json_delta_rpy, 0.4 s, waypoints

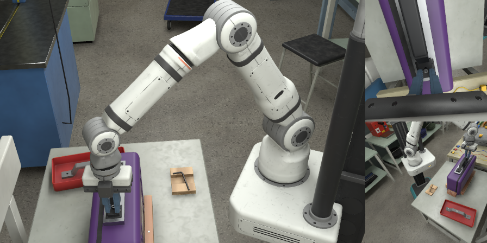R 405 398 974, -1 0 -100, -93 -36 1, 13. Base. Camera -68 1035 1793, 32 -74 -59, -92 -39 -2

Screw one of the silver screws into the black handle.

{"arm": {"position": {"x": -4.1, "y": -5.0, "z": 0.1}, "rotation": {"roll": 0.2, "pitch": -0.1, "yaw": 55.4}}, "base": {"forward": 1.0, "left": 0.0, "turn_left": 0.0}}
